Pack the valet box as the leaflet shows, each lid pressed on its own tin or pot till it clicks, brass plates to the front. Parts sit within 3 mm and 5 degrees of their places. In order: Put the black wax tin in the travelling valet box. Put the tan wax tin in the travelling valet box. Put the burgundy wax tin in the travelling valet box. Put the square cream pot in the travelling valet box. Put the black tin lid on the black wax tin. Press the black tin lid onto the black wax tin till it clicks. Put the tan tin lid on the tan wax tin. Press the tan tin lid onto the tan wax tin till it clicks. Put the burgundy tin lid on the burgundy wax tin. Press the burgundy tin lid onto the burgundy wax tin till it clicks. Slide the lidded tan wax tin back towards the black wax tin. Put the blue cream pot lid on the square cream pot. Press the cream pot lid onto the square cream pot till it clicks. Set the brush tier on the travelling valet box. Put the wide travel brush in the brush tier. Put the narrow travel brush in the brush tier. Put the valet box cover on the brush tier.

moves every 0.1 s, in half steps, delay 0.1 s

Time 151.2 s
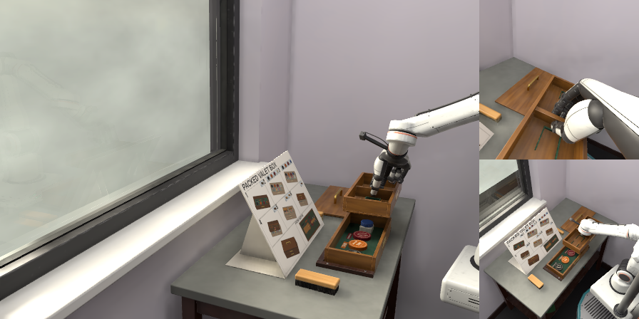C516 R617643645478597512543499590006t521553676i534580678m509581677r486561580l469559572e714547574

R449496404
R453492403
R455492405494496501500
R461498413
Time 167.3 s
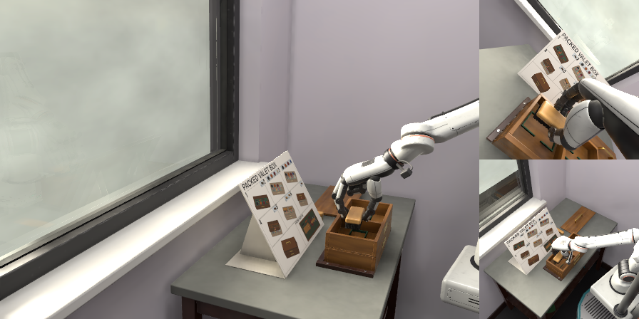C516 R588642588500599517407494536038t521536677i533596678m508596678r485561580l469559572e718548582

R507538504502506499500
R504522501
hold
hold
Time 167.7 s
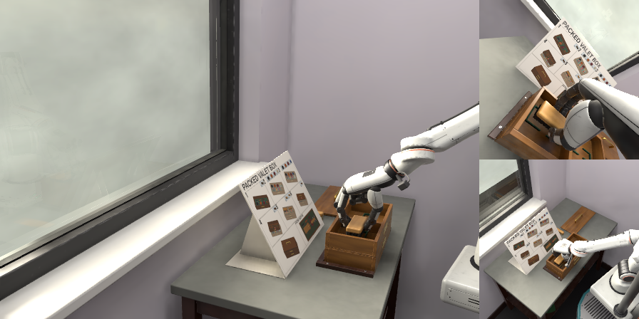C516 R589648589502598518409494541038t521536677i533596678m508596678r485561580l469559572e716547582

hold
R500504502503502497500
R498510501505504495500
R498518501505502495500
R500520502
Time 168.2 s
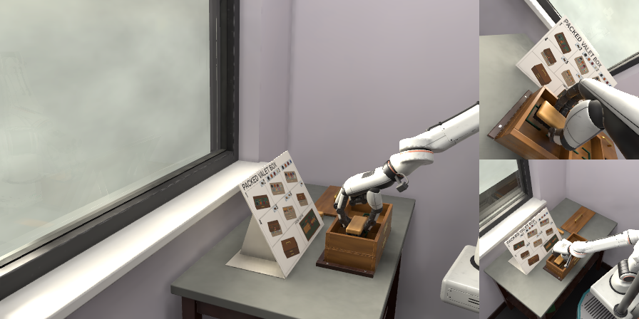C516 R589649589504598520409495542038t521536677i533596678m508596678r485561580l469559572e713547582

R501514502500500500500t500521495m500490496
hold
R502498500
hold
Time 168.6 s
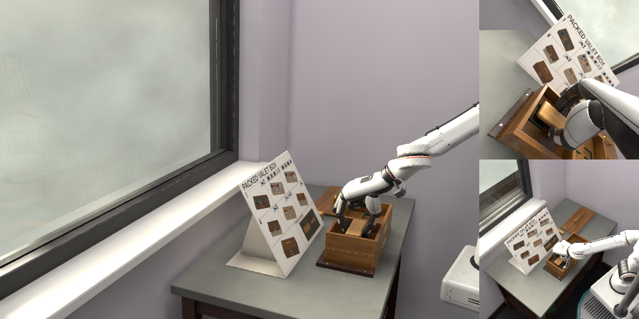C516 R589652589505598521409496542038t521536677i533596678m509596678r485561580l469559572e711546581

R502498500
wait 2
R502498500500502500500
R501500502
R500504502
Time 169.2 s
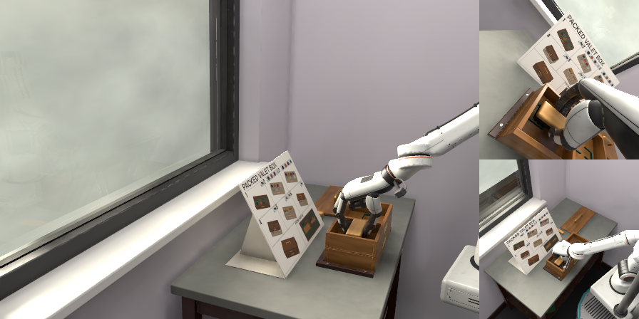C516 R589652589505598521410496542038t521536677i533596678m509596678r485561580l469559572e711546581

R500508500
R502508500
R502506500
hold
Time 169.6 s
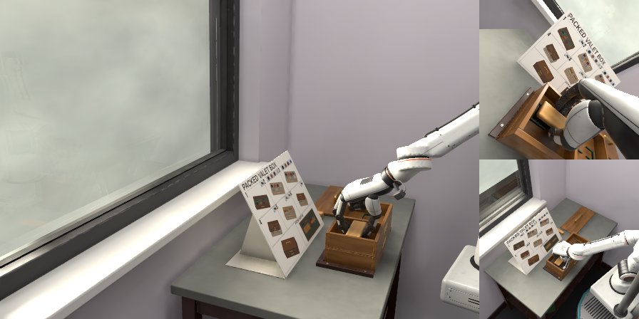C516 R589654589505598521410496543038t521536677i533596678m509596678r485561580l469559572e710546581

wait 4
R501500502
hold
hold
hold
R500502500t503531491i498486496m500485495
R500506500t503528492i498487496m500486495
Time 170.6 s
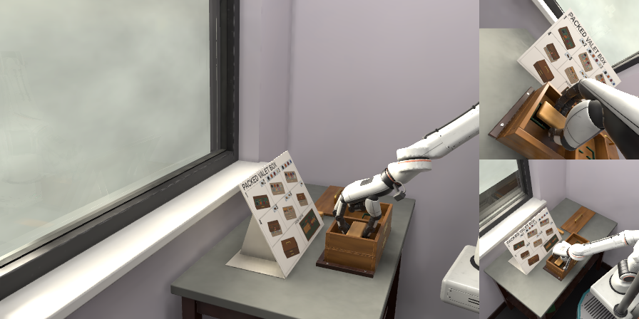C516 R589654589505598521410496543038t521536677i533596678m509596678r485561580l469559572e710546581

Rt501509498i500496499m500495499
R501500502498502501500t500499500i500501500m499501500
Rt500498500i500502500m499502500
R502502500500500500500t500498500i500502500m500502500
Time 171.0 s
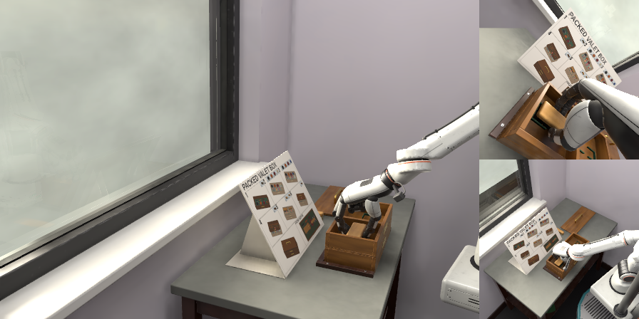C516 R589655589505598520410496543040t521535677i534596678m509596678r485561580l469559572e709546581

Rt500498500i500503500m500502500
Rt500496500i500504500m500505500r500499502l500499502
R501498502t500497500r500500505l500500504
Rm500506500r500498505l500499505
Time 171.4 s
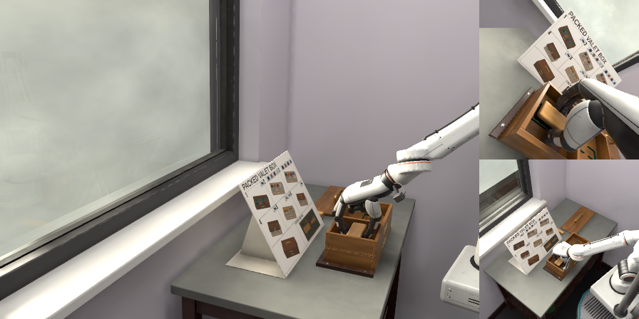C516 R589656589505598520410496543046t521532677i533600678m509599678r485561580l469559573e709546581

Rt501500500m501505500r501496506l501497508
R500496502m501505500r500497506
R500486502m501506501r500498505l501499503
R498474501l501500502
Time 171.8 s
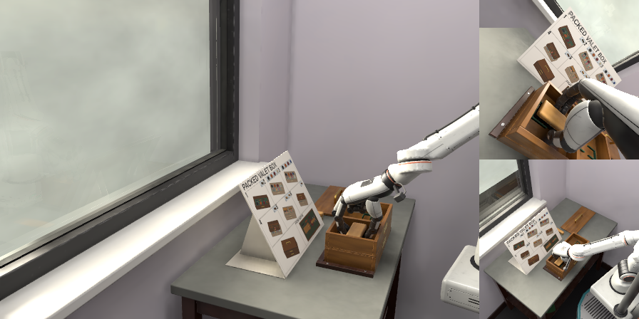C516 R589655589505598520410496543049t521530677i533602678m509601677r486557588l469556581e710546581

R500462502r500500503l501500502
R501456502m500501501
R502454500m499497500r500501502
R500460500m499496500r500501502
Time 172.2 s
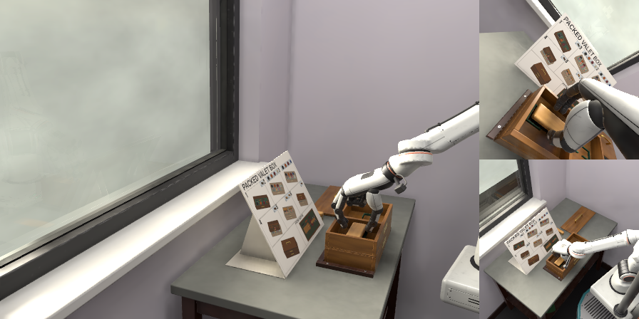C516 R589648589505598520410495543052t521531677i533602678m510606678r486556592l470556584e713547582

R500476500
hold
hold
R501498502
Rt500496501i500507502m500494497
